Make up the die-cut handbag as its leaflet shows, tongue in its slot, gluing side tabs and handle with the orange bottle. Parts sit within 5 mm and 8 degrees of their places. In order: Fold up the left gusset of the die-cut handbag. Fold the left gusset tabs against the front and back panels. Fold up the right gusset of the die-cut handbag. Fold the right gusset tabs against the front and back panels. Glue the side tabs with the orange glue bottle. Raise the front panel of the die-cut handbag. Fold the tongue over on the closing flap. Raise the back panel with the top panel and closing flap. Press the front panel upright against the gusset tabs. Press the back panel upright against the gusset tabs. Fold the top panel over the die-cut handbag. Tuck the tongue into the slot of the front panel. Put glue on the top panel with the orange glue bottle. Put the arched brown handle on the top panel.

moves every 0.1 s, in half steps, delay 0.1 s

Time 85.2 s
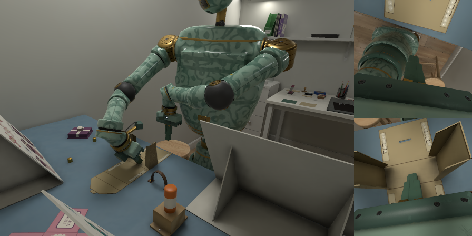C520 R468611426532582547583500444000e446554471 L494608469500600500417500556000e535538411

R519508544
R520508542
R520508539
R514508530
hold
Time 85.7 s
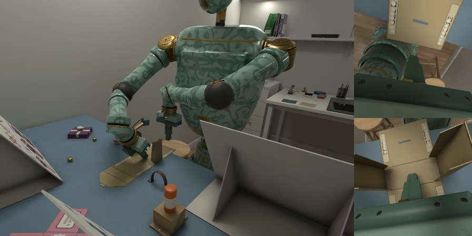C520 R472611435532582547583500444000e441556479 L494608469500600500417500556000e535538411

hold
hold
L500518497
L501536493
L501538493
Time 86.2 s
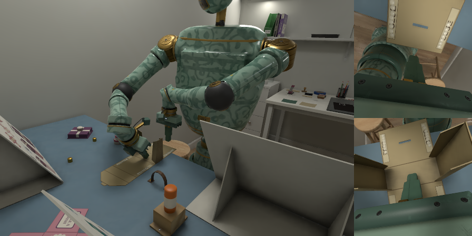C520 R473611435533582547583499444000e441556480 L494611469500600500417500556000e535539411

L500526497
L500514500
hold
hold
hold
R502508504 L494498495
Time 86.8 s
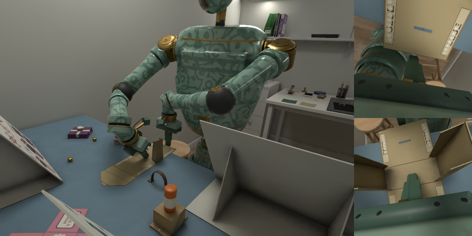C520 R473611435533582547583500444000e441556480 L494616468500600500417500556000e537543412

L489498491
L489494488
L492488491
L494482492e499494494
L493474489495500503500e498488493
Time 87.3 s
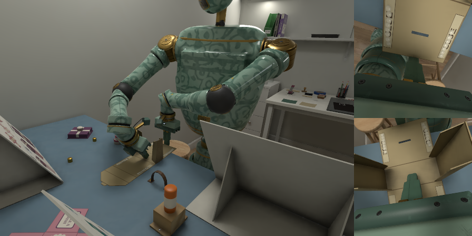C520 R473611435533582547583500444000e441556480 L493614467500600500417500556000e537542411

L491466485489500507500
L487458481484500510500
L483454476479500514500
L478452469476500517500
L475454461476500517500
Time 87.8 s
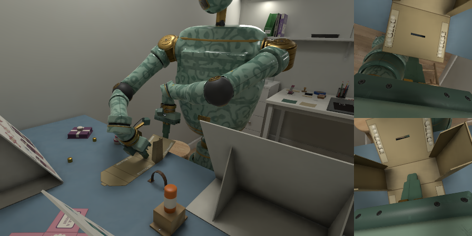C520 R473611435532582547583500444000e441556480 L490603463491599487417500556000e533532410

L472456459480500515500
L470460455487500510500
L470464455
L480478471
hold
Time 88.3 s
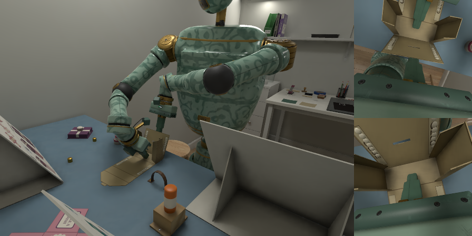C520 R473611435533582547583500444000e441556480 L483594452484596478417500556000e533524406

L498498499
hold
hold
L512502517
L522502531
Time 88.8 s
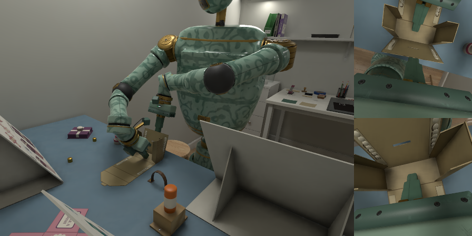C520 R473611435533582547583500444000e441556480 L483594453484596478417500556000e532524407

L517484527496500502500
R502506504 L503466503492500504516e492476504
R499494502 L478472464489500507500
R492482494499498502510 L456488425488500508511
R470480457488498508508 L444502408487500510500
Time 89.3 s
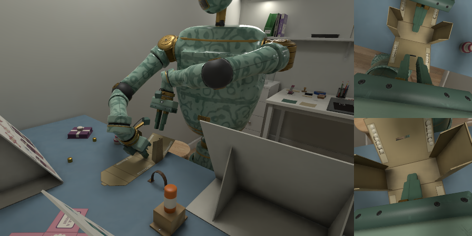C520 R472611436532582547583500444000e441556480 L482589451481594472417500556026e531521408

R448490424476498517509 L442508403484500510500
R438496405471498520500 L442516406484500510500
R435500403468496520507 L440522409487500510500
R433500401468496520500 L439526411487500510500
R435500403468496520506 L440530412486500511500
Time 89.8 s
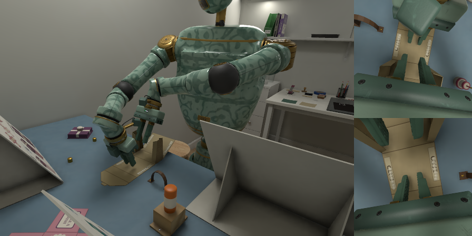C520 R458609415519594529584499446019e444553472 L467593427474588461417500556026e535524403

R435498403469498522500 L445540419487500510500
R435500403468498523504 L451552427491500508500
R442508413471498520500 L460566441493502505500
R452516429475496515500 L469570456496502505500
R471524456483498512500 L482560475
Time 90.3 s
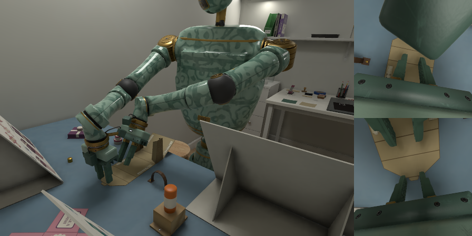C520 R442610390502600505586500449029e452547459 L454607407469582453417501556026e534535409

R486524479 L490542490
R495516493495500503500 L497522497
R500502500500500500500 L502496501500500500500
hold
L502498501
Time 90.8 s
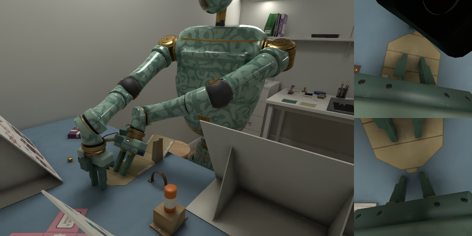C520 R440612388500600502586501449029e453547458 L453611405468582452417500556026e534537412

hold
hold
R501500498497498500500 L500500500500498500500
R503500497496498502500 L500502497
R501502498 L498504499
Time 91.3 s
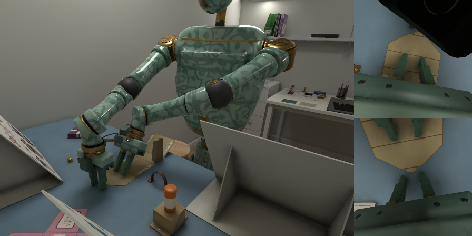C520 R441612388500600501587501450029e453547458 L453611405469582452417500555026e534537412

R500504500 L500506500
L500506500
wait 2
R503502505 L500508500
R507502511 L500510500
R509502515
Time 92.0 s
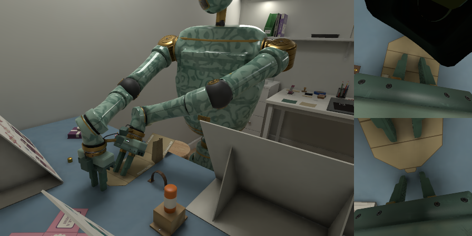C520 R441612388499600500587501450029e452548460 L453611405468582452417500555026e534538412

R510502516
R509502515
R507502511
hold
hold
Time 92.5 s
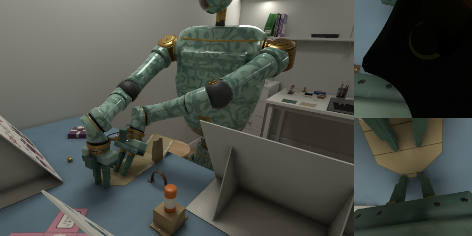C520 R443612391499600499586501450029e450551463 L453611405469582452417500555026e534538412

hold
R502500507499498494500
R502498507498498490500
R502496507497498487500
R506498505497498487500
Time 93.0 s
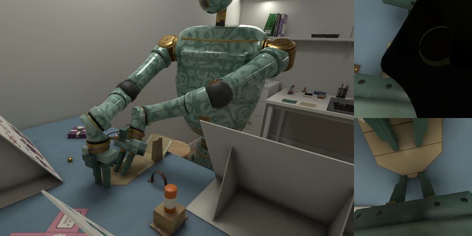C520 R442612391501600497586498450029e449551465 L453611405469582452417500555026e534538412

R505500507498502490500
R503500505499508494500
R502500507501512496500
R503502505503512497500
R503502505504512498500
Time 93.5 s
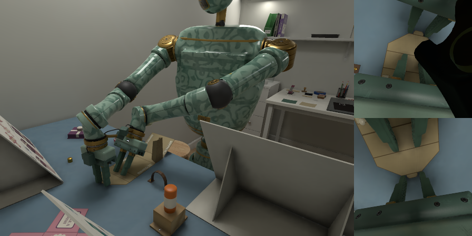C520 R443611391507600494584491446029e448552467 L453611405469582452417500555026e534538412

R503498505504510498500
R505492507507504498500
R506488508513498497500
R508480506521494496500
R508480509526494493500
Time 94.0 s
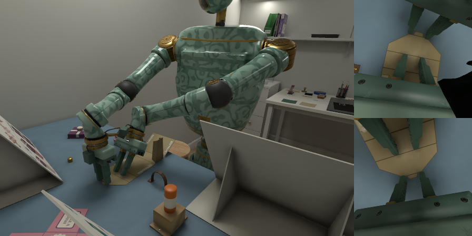C520 R443610393507600497581493442029e448551466 L453611405468582452417500555026e534538412

R511478514528494492500
R512478520528494492500
R514480521519496492500
R512484517509498495500
R505490512504500498500
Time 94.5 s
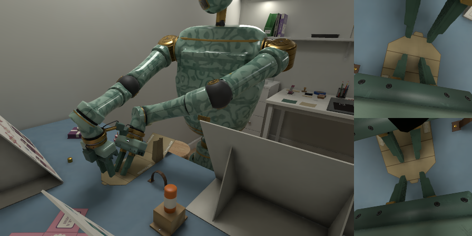C520 R447604397513597519583500445029e452545457 L453611405468582452417500555026e534538412

hold
hold
hold
hold
hold
R500502497
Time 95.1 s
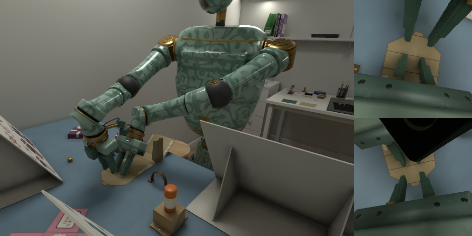C520 R447603398514597521583500445029e451545458 L453611405468582452417500555026e534538412

hold
hold
hold
R484512482488500508500
R471522463476500517500
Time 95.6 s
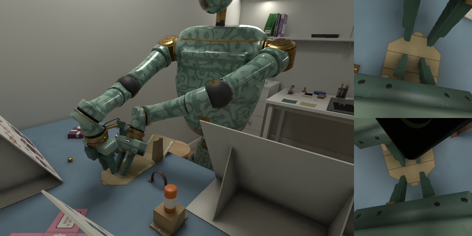C520 R447603398514597520583500445029e452545458 L453611405468582452417500555026e534538412

R466530454471494520500
R470530455472488521500
R481528469482490516500
R493524486
R498522496
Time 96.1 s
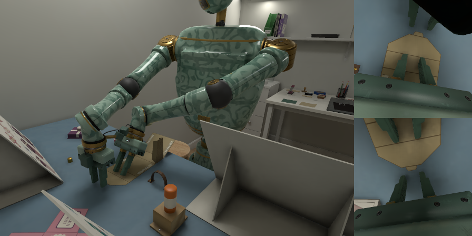C520 R441611388498600501586502450029e452547459 L453611405468582452417500555026e534538412

R498516499
R498510499
hold
hold
R503504505497500503500 L501512496
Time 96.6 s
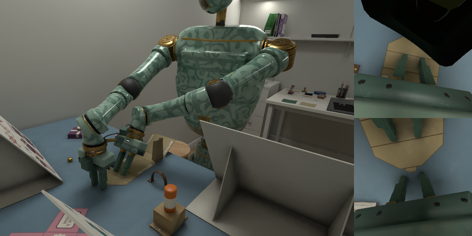C520 R440612388498600501587502450029e453548459 L453611405468582452417500555026e534538412

R510504510493500505500 L501514496
R511504514
R510504516499498502500
R507504511
R504504508
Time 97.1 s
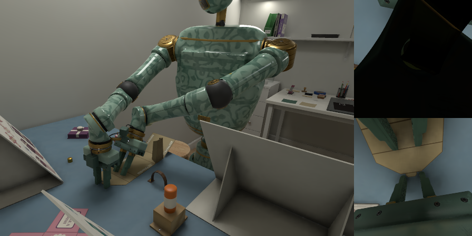C520 R443612391495600496587502450029e450552464 L453611405468582452417500555026e534538412

R503502505499500494500
R503500505499500489500
R503498505499500486500
R502498504497498487500
R502500504498498490500
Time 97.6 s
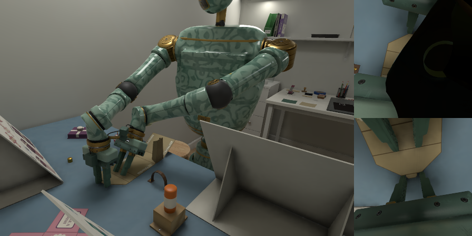C520 R443612391502600494586495450029e448552466 L453611405468582452417500555026e534538412

hold
hold
R503502505503504497500
R503502505501508496500
R502502507501510496500
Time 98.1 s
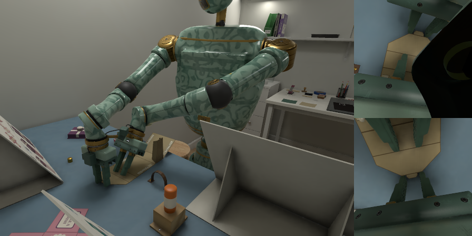C520 R443612391505600492585491447029e447553468 L453611405468582452417500555026e534538412

R503502505501510498500
R503500505504510498500
R503498505505510497500
R505494507511504496500
R507490511517498495500
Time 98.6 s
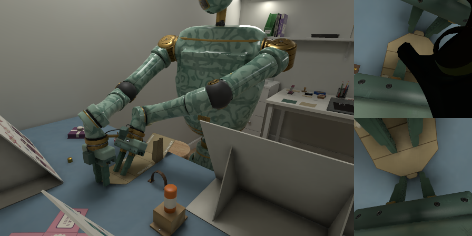C520 R443610392505600494580492441029e448552467 L453611405468582452417500555026e534538412

R510484513524494493500
R513484516529494490500
R516482521530494488500
R518482522527494489500
R514480521519496492500 L499514494
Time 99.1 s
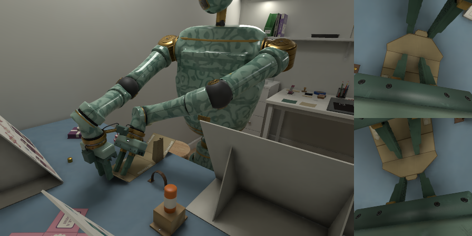C520 R445605396512598516583499444029e452545458 L453611406468582452417500555026e534538412

R513484519511498496500
R505492512
hold
R500500500501500498500
hold
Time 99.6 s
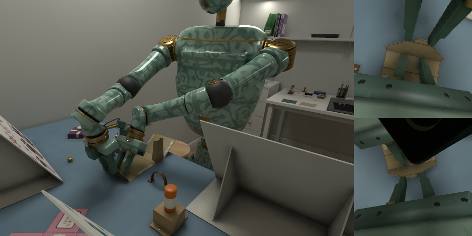C520 R447603399514597521584500445029e451546459 L453611406468582452417500555026e534538412

hold
hold
R488510483489500507500
R478522467477502515500
R472532459471502520500
R470534457471500520500
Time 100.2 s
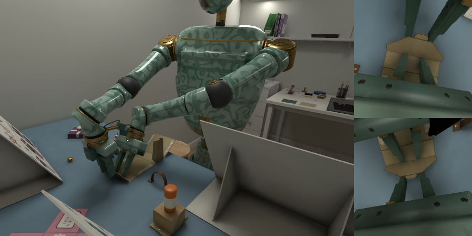C520 R445606394508599511583500444029e451548460 L453611406468582452417500555026e534538412

R477530471480500512500
R489524486491500505471
R494516495
hold
R500504500
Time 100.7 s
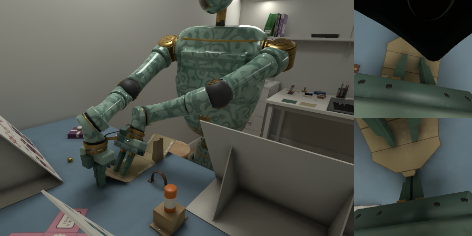C520 R441612390500600500583500445000e451549461 L453611406468582452417500555026e534538412

R502504501 L499512494500498500496
R503502505 L498502490
R502502507 L496490486499500502483
R503500505 L491486477495500503500
R503498503 L487488471493500505495
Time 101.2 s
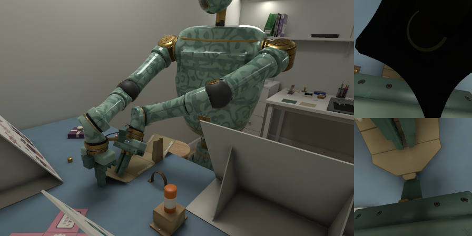C520 R442612390500600500583500445000e451550462 L452611404469582452416500555002e534537412

L489498478495500503500
L495508491
L498512499
L501514498
hold
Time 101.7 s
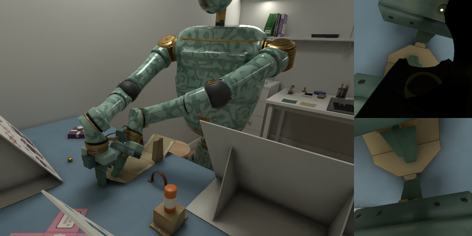C520 R442612391500600500583500445000e451550463 L450610399467579449416500555000e533538413

hold
hold
hold
L502506501
hold
